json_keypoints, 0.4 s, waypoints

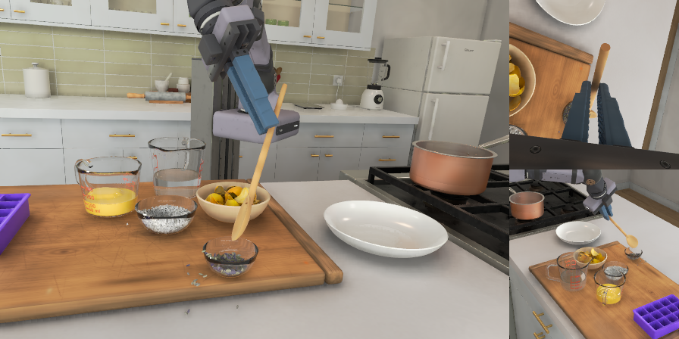R 372 -568 213, 61 -14 -78, 64 -50 58, 10. Camera 630 -1089 303, -44 85 -27, 88 48 6
{"arm": {"points": [299.8, -551.0, 306.8, 362.8, -560.4, 204.0, 382.1, -575.5, 221.7]}}

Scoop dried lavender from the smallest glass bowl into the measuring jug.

{"arm": {"points": [299.7, -551.0, 306.9, 366.1, -562.9, 207.1, 378.8, -572.9, 218.8]}}
